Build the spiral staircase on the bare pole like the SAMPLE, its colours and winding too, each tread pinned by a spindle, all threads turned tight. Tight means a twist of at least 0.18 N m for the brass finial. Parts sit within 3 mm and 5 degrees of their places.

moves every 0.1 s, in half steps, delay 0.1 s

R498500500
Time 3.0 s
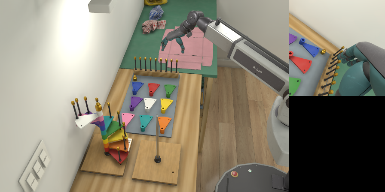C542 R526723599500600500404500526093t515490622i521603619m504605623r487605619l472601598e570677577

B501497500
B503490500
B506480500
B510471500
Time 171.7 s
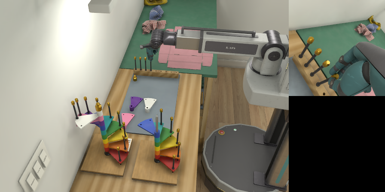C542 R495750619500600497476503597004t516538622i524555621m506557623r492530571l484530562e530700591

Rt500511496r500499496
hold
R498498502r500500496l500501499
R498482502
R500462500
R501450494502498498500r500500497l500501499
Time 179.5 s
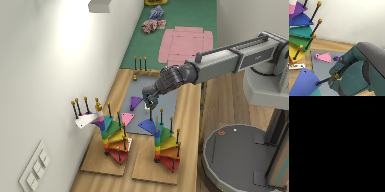C542 R495713478502600498437502578004t515538622i524555621m506558623r492529564l483531556e533668476

Rr500500501
Rr501500500
Rt500499500i500501500m500501500r500500499
Rr500500499
Rt500495500i500506501m500505500r499500500
Rt500490500i500512501m500510500r500500503l499501504
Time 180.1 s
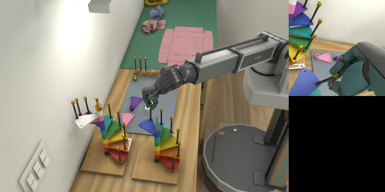C542 R495713478502600498437503578008t515535622i524557621m506560623r492529565l483531556e533668476

Rt500488500i500516501m500512500r499502510l499500506
Rt500488500i500516501m500512500l500500507
Rt500489500i500514501m500510500r499502508l500500510
Ri500508500r500501505l500501508
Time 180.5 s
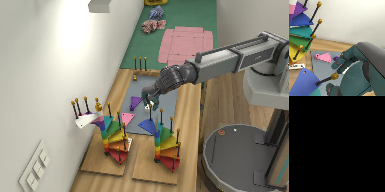C542 R495713478502600498437503578035t515523622i524574623m506572623r492530573l482532562e533668476

R498496502i500503500l500501502
R499478504498504500500i500499500l500501502
R498462511498510502500i500498500l500500502
R500460535497520507500i500498500
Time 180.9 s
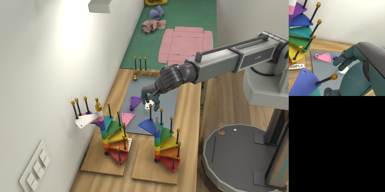C542 R495712478502600498437503578049t515516622i524581623m506579623r492531578l482532568e533666476

R501468559494530510500
R497490579494536512500
R492516590496536511500
R484540592496536511500
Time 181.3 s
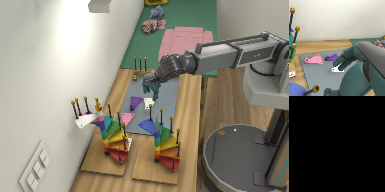C542 R495705486495600495452502587048t515516622i524579623m506579623r492531578l482532570e533662484

R481556588497536513500
R477568581499536513500
R475574578499534513500
R471578572499534513500
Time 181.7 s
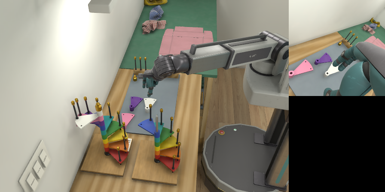C542 R491717507483598495480501598048t515516622i524579623m506579623r492531578l482532570e529673497

R470582568501534512500
R470584566501534512500
R470584564501534514500
R471586560503534514500
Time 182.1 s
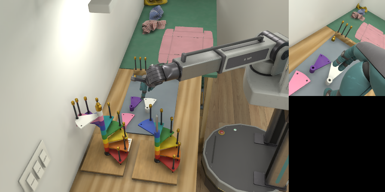C542 R485732521474597500503501600048t515516622i524579623m506579623r492531578l482532570e521689507

R470588558505534513500
R467588553505534513500
R467582544505532513500
R474566529504526509500
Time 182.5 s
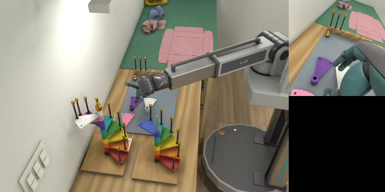C542 R477754535465593511531500595048t515516622i524579623m506579623r492531578l482532570e512707513

R483544516503516505500
R492522508500508502500
hold
hold
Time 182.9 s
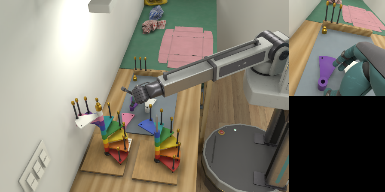C542 R473764539462591519544500590048t515516622i524579623m506579623r492531578l482532570e506718514

hold
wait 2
R500498500
hold
R500500500
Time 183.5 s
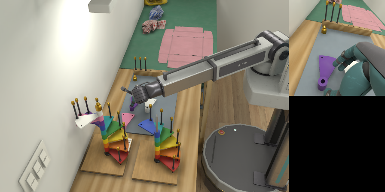C542 R473764539462591519544500590048t515516622i524579623m506579623r492531578l482532570e506718514

hold
hold
R493516506t500501500i500499500m500498500
R486532509500500502500t500504500i500496500m500495500
R480542513m500495500
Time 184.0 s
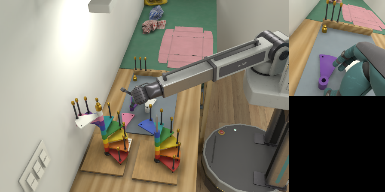C542 R472767540462591519544500590047t515516622i524579623m506578623r492531578l482532570e505719514

R480544513i500495500m500495500
R484540510500498500500t500502500i500493500m500495500
R485530507t500503500i500493500m500495500
R493516506t500504500i500493500m500495500
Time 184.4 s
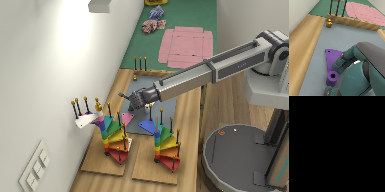C542 R468775541461590519543500590036t515520622i524571623m506571623r492531578l482532570e502727515

Rt500504500i500493500m500495500
Rt500504500i500493499m500495500
R498502500t500505500i500493499m500495500
Rt499505500m500494500
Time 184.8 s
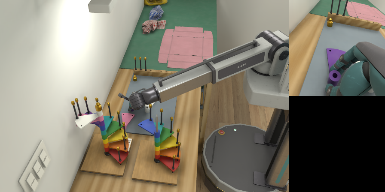C542 R468776542461590519543500590026t516524622i524564623m506567623r492531578l482532570e501729516

Rt499505500i500502500m500495500
Rt500505500m500495500
Rt500504499i499498500m500499500
Rt501510497i499493499m499496498r500499497l501500498
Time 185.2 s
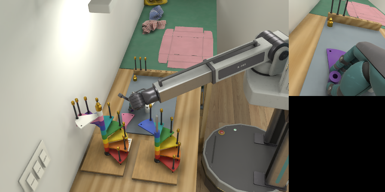C542 R468776542461590519543500590019t515528623i524563623m507561623r492531578l482532570e501729516

Rt502516494i499490497m499493496r500499496l501499496
Rt502517494i499492498m499492496r500499496
Rt502518494i499492498m500491497r500499496l501499496
Rt501517494r500499496l501500496
Rr500499496l501500496
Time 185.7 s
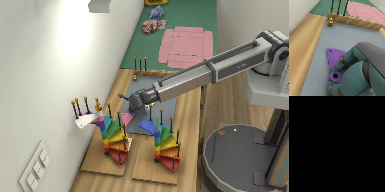C542 R468777542461590519543500590016t515529622i524559622m506561622r492530574l483531565e501729516

Rr500499496l501500496
R498498502r500499496l501500496
R500478502500496500500r500499496
R502452498500492500500t501515495i499495499m499493497r500499496l500500497
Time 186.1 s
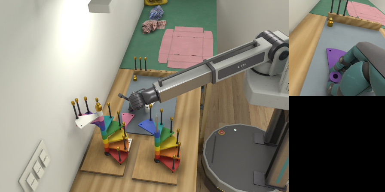C542 R468776542461590519543500590015t515529622i524558622m507560623r492529569l484531560e501728516

R507424486500480500500t501513496i499496499m499494497r500500496
R513406475500470500500
R518402461500466500500m500493497r500501497
R521406448500466500500t501515495i499495498m500492497
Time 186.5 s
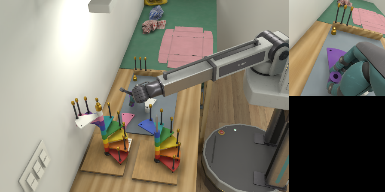C542 R469762538459590513530500595016t515529622i524558622m506561623r492528566l483531557e507715515

R522410442500468500500t502517494i499494498
R523414439500468500500i498493498m499491496
R524416435500466500500
R526418433500466500500
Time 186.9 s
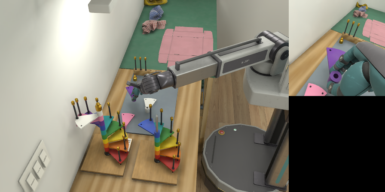C542 R473744527458591504509500600015t515530622i524558622m507561623r492529564l483531557e519698508

R525420431498468500500
R525422429498468500500
R525422429500468500500
R527424428500468500500
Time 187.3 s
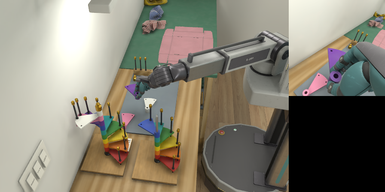C542 R480724509458591492481500598015t516530622i523559622m506561623r492529564l483531557e530683501

R528428426498468500500
R530430423498468500500
R530432423500468500500
R531438421500470500500
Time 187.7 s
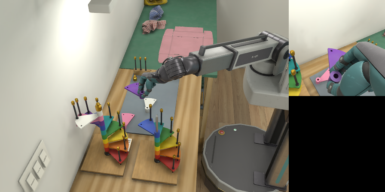C542 R485710494461591483461500592015t516530622i523559622m506561623r492529564l483531557e540670493

R534446416498470500500
R537452412498468500500
R537464410500468500500t500517494
R535476412500470500500
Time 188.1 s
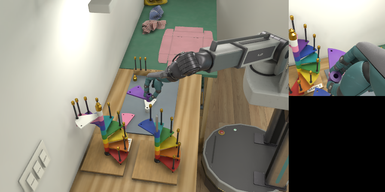C542 R493697476466591475441500581015t516530622i523559622m506561623r492529564l483531557e548659483

R527490430498476500500
R518498453498482500500
R509502477
Rt500511497i500495499m500493498r499500498
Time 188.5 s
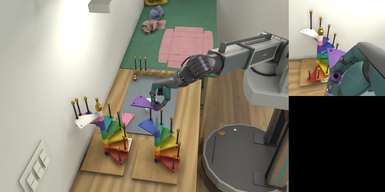C542 R501693457472591469425499566015t515530622i523559622m506561623r492529564l483531557e554657475

hold
Rm500493497
Rt500512496i499496499
hold
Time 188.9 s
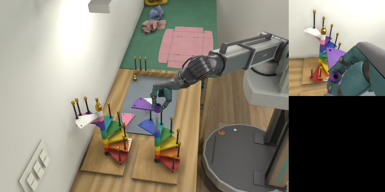C542 R501693456472591468424500565016t515529622i524558622m507561623r492528564l483531556e555657474

R497500505
hold
hold
hold
R495504503502500498500t501512497i499495499m499494498
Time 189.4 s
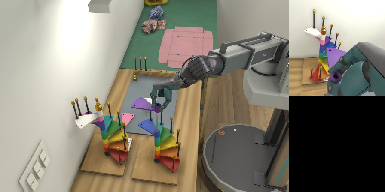C542 R501693456472591468424500565016t515529622i524558622m507561623r492528564l483531556e555657475

R490514502506500492500
R490526502506500492500
R494534501505500495500
R497536503
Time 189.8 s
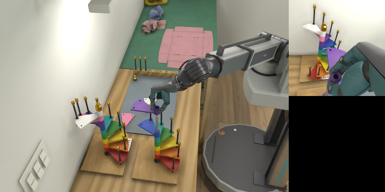C542 R500697456476593471424501566016t515529622i524558622m506561623r492528564l483531556e552658473

R498534502
R499538504
R498548502
R498560502
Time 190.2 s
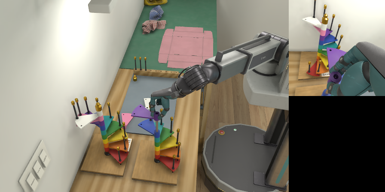C542 R500706456476593472424500565016t515529622i524558622m506561623r492528564l483531556e552665473

R498576502
R498572502
R498556502
R498534502t502513496
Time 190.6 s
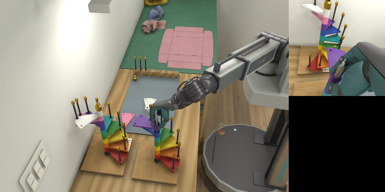C542 R500719456476593472424500566016t515529622i524558622m506561623r492528564l483531556e552678473

hold
hold
Rt501514495i499494498m500493497
Rt501512496i499495499m500494498
Rt501514495i499494498m500493497
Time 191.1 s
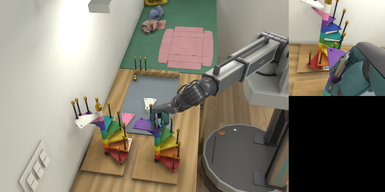C542 R500724456476593472424500565015t515529622i524558622m506561623r492528564l483531556e552682473

Rt501507498i499497499m500497498r500500499
R498498502t500500501i499500500m499500500r500500499
Rt500499500i500501500m500501500r499500500
Rr499500500
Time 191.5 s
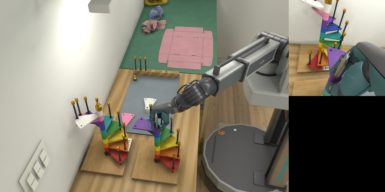C542 R500724456476593472424500565016t515529622i524558622m506561623r492528564l483531556e552682473

Rt500500499i500501500m500501500r500500499
Rt500499500m500501500r500500499
Rt500495500i500505501m500505500r500500501l500500501
Rt500493500i500512501m500509500r500501506l500500502
